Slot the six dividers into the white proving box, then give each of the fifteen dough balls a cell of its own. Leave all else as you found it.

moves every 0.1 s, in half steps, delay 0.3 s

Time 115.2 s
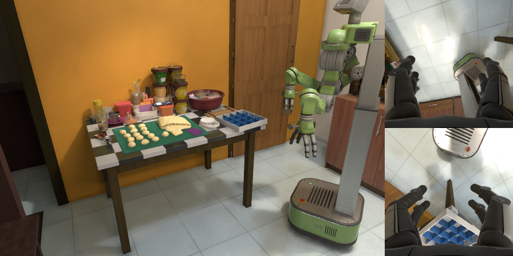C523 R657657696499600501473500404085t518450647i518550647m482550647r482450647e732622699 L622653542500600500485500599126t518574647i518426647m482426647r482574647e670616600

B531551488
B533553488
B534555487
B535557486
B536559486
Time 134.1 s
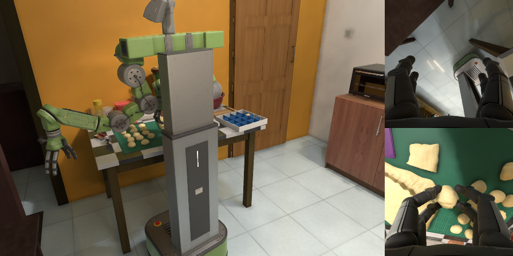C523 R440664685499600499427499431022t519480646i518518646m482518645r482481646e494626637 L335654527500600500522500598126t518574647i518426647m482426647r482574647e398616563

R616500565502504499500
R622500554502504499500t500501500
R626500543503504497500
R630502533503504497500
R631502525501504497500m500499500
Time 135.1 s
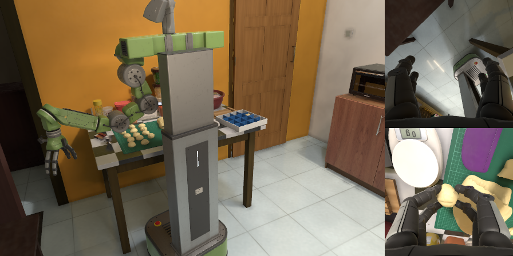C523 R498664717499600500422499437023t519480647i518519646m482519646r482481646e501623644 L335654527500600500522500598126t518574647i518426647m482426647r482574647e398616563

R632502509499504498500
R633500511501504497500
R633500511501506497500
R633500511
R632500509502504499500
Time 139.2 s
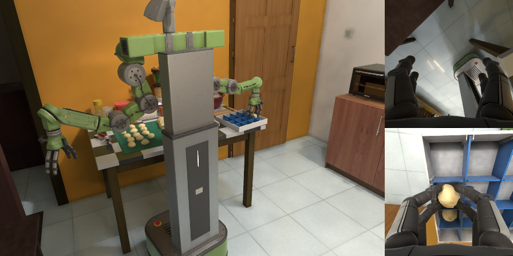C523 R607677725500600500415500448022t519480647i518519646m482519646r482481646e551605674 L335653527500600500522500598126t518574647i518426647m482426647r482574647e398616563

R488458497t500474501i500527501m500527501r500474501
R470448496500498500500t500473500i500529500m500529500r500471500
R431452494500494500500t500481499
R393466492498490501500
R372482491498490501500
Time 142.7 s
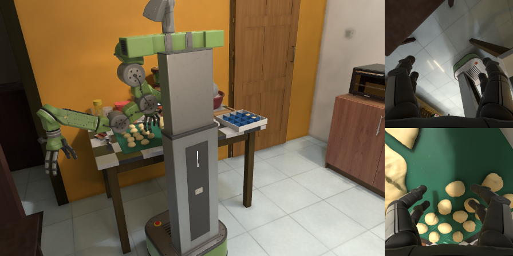C523 R420671671501600500459500409085t519449647i518550647m482550647r482450647e486629638 L335654527500600500522500598126t518574647i518426647m482426647r482574647e398616563

hold
hold
hold
R503500501
hold
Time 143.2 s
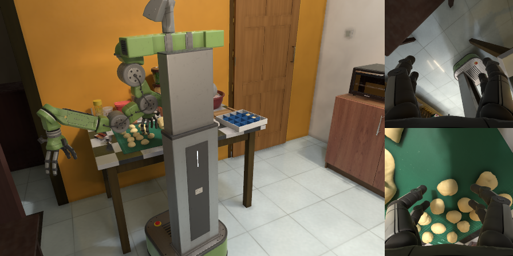C523 R418673668500600500460500408085t519449647i518550647m482550647r482450647e486630638 L335654527500600500522500598126t518574647i518426647m482426647r482574647e398616563

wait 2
R504516500500496500500t500508500i500495500m500494500r500505500
R505532502500494500500t500513500i500489500m500489500r500511500
R504540500500492500500t500513500i500488500m500488500r500512500
R503538501i500488500m500488500r500512500
R504530500t500506500i500488500m500488500r500512500
R504520500t500510500i500488500m500488500r500512500
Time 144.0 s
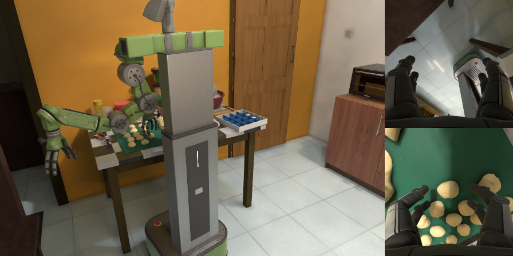C523 R418676668500600500462500407074t519456647i518546647m482546647r482454647e486631637 L335654527500600500522500598126t518574647i518426647m482426647r482574647e398616563

R502510499t500512500i500488500m500488500r500512500
R502504499500498500500t500503500i500498500m500498500r500502500
Rt500504499i500493499m500493499r500507499
Rt500504498i500493498m500492498r500508498
Rt500505499
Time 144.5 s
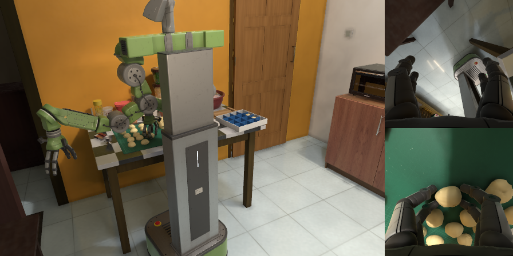C523 R418683668500600500464500407041t519471647i518528647m482528647r482472647e487633637 L335654527500600500522500598126t518574647i518426647m482426647r482574647e398616563

Ri500495499
hold
Rt500502500i500497500
hold
R500496500i500497500m500496500r500505500
R502480499t500502499r500505499
R503460503i500497499
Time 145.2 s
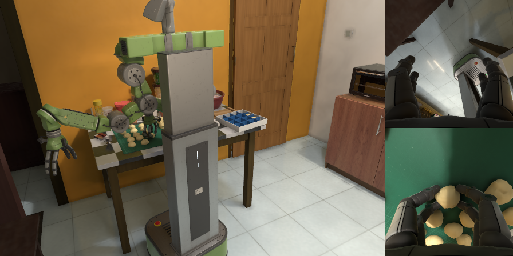C523 R418684668500600500465500406029t519476646i518521646m482522646r482477646e487633637 L335654527500600500522500598126t518574647i518426647m482426647r482574647e398616563

R511446510500502500500t500503500i500496499m500495499r500505499
R523440520500504500500t500502500
R546438543500506500500
R570446565500508500500
R584462582500512500500i500498500m500497500r500503500
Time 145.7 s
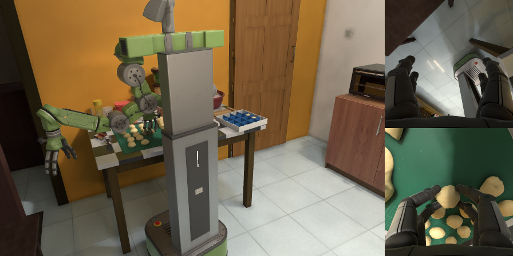C523 R420675670500600500464500407026t519478646i518520646m482521646r482479646e487631637 L335654527500600500522500598126t518574647i518426647m482426647r482574647e398616563

R592478590499512498500i500499500m500498500r500502500
R596492592499512498500t500501500
R599498591501512497500i500499500
R605500584502512499500m500499499r500502499
R612500576502512499500
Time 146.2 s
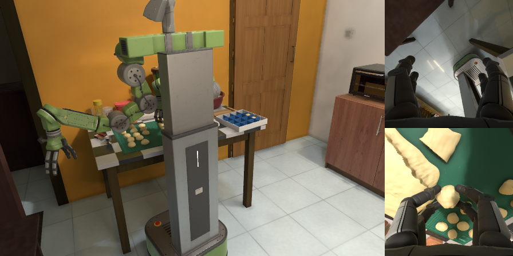C523 R439664689499600499456499410026t519478646i518520646m482521647r482479647e492625639 L335654527500600500522500598126t518574647i518426647m482426647r482574647e398616563

R619502566501512497500i500499500
R625502555501512497500r500501500
R628500544502512499500m500498500
R631500534501512497500
R634502522501512497500
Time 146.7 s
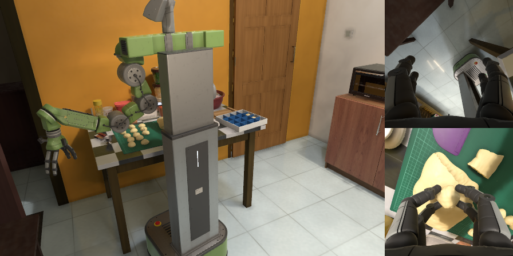C523 R468664710499600499446499416026t519478646i518520647m482521646r482479646e496624642 L335654527500600500522500598126t518574647i518426647m482426647r482574647e398616563

R634502513501512497500i500499500
R634500504501512497500
R635500497501512497500
R635502492501510497500
R635502492501510497500
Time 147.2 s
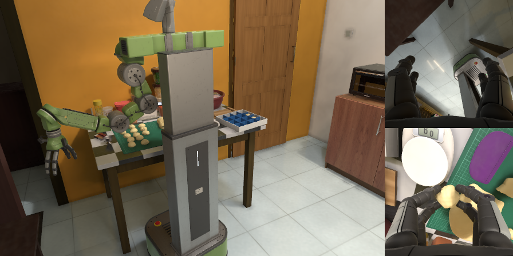C523 R502664717499600500437499422026t519478646i518521647m482521647r482479647e501622643 L335654527500600500522500598126t518574647i518426647m482426647r482574647e398616563

R635500492499512498500
R635500492499512498500
R635500492499512498500
R635502492501512497500
R635502492501512497500
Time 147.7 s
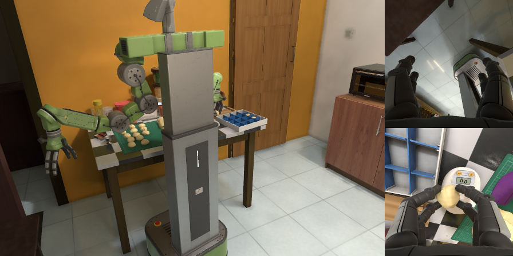C523 R538664715499600500429499429026t519478646i518521647m482521647r482479647e508621646 L335654527500600500522500598126t518574647i518426647m482426647r482574647e398616563

R635500491501512497500
R637498492499512498500
R634500493499512498500
R635504492501512497500
R631508492501512497500
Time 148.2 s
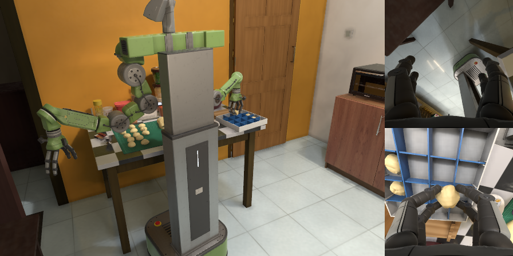C523 R574664713499600500422499437026t519478646i518521647m482521647r482479647e523617656 L335653527500600500522500598126t518574647i518426647m482426647r482574647e398616563

R617514492501510497500
R600518493501510497500
R577518495
R554514497503504497500
R528508498503504497500
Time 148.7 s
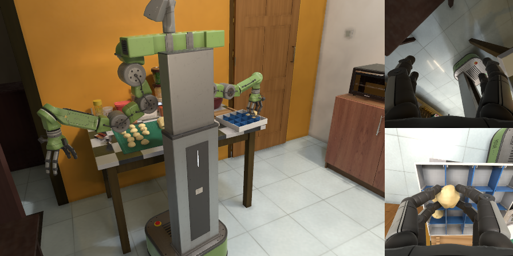C523 R607667712498600499416498446026t519478646i518521647m482521647r482479647e545610665 L335653527500600500522500598126t518574647i518426647m482426647r482574647e398616563

R509500500501502497500
hold
hold
hold
hold
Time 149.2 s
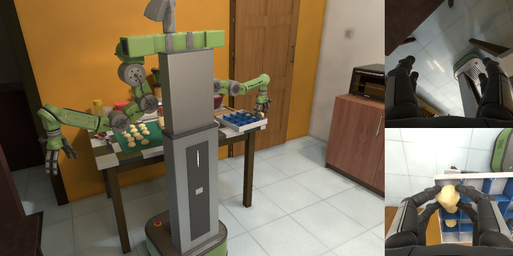C523 R617669711499600500414499448026t519478646i518521647m482521647r482479647e554606667 L335653527500600500522500598126t518574647i518426647m482426647r482574647e398616563

hold
R497498499
hold
R497498499
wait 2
R497510499
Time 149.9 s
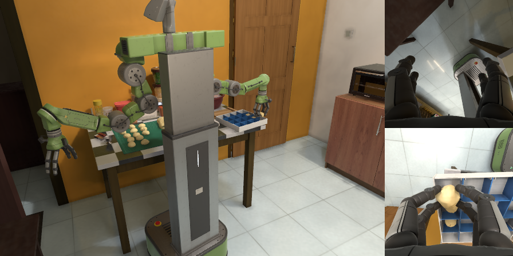C523 R617669711500600500414500448026t519478646i518521647m482521647r482479647e554606667 L335653527500600500522500598126t518574647i518426647m482426647r482574647e398616563

R496520500
R496524500
R497520499
R499518498
R500512500
R499508498
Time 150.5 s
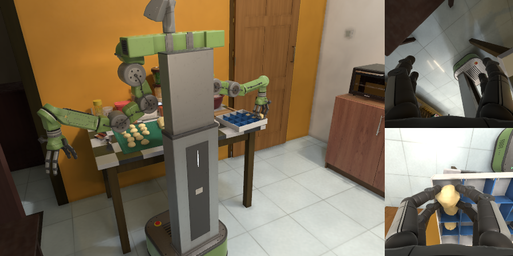C523 R616673711500600500414500448026t519479646i518520647m482521647r482479647e553607667 L335653527500600500522500598126t518574647i518426647m482426647r482574647e398616563

hold
R499498498
hold
hold
hold
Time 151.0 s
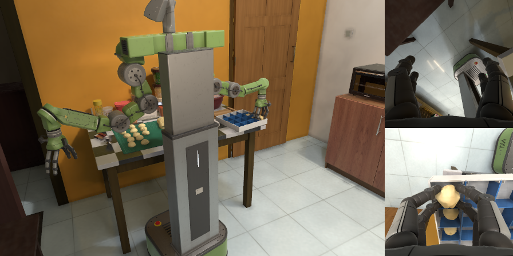C523 R616676711500600500414500448026t519479646i518520647m482521647r482479647e553608667 L335653527500600500522500598126t518574647i518426647m482426647r482574647e398616563

R497488499t500497501i500502500m500502500r500499500
R497476499t500487501i500513501m500513501r500488501
R487460500t500476501i500525501m500525501r500475501
R470450501t500475500i500527500m500527500r500473500
R429456504500502500500i500520499r500480499
R391468507500504500500t500492499
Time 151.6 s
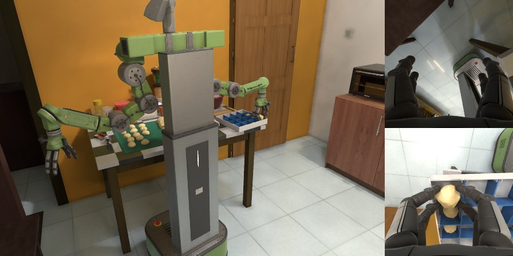C523 R616674711500600500414500448032t519475647i518523647m482523647r482477647e553608667 L335653527500600500522500598126t518574647i518426647m482426647r482574647e398616563

R368484506
R364494506499504503500
R360500507
R363502508499504503500
R362502507499504503500
